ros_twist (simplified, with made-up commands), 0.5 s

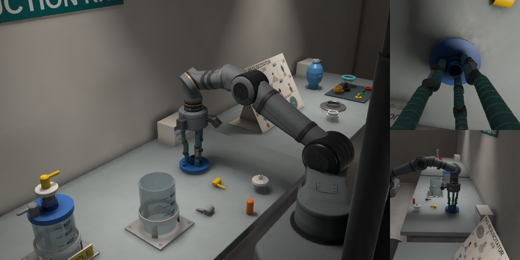R 608 -197 34, 0 0 -100, -84 54 0, 37. Camera -172 782 740, 56 -71 -42, -79 -61 -2

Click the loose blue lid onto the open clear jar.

twist: {linear: {x: -0.027, y: 0.090, z: 0.168}, angular: {x: -0.10, y: -0.43, z: 0.16}}
gripper: {position: 0.020}
